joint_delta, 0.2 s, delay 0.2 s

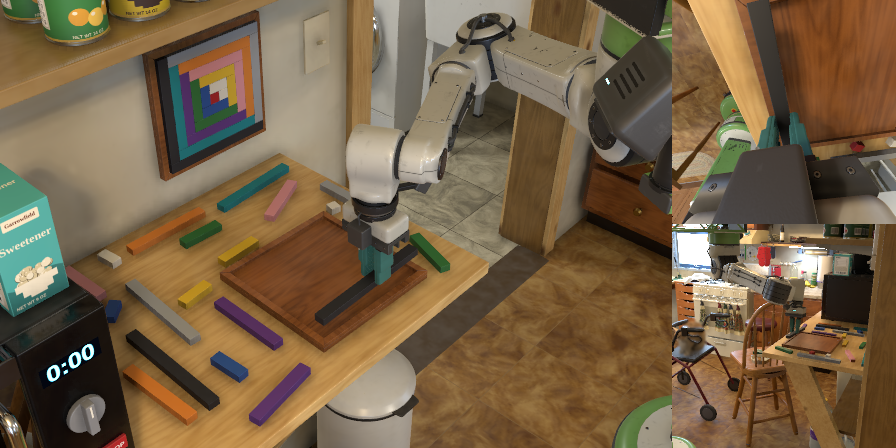R joints 92 82 -106 143 74 -90 25, 620 -177 1057, -5 -3 -100, 45 -90 0, 19. Torso joints 571. Base. Camera 1024 779 1921, -27 -76 -60, -94 33 0

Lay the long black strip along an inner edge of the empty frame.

R500485472490469507496481 B500500500
